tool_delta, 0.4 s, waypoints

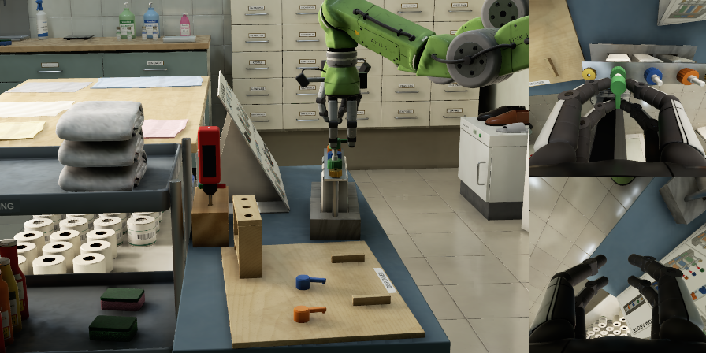R 180 350 1899, 0 100 0, -70 0 -72, 30, tips 19 -23 146, 18 23 147, -18 23 147, -18 -23 147. L 152 331 1530, 2 100 0, 8 0 100, 16, tips 19 16 145, 18 -16 146, -18 -8 146, -18 9 146. Base. Camera 519, 0 26 97, 100 1 0

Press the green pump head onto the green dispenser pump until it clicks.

R500500500500500499501t500500500i500500500m500500500r500500500 L500500510501500499486t500479489i500533483m500529482r500469481 B500500500
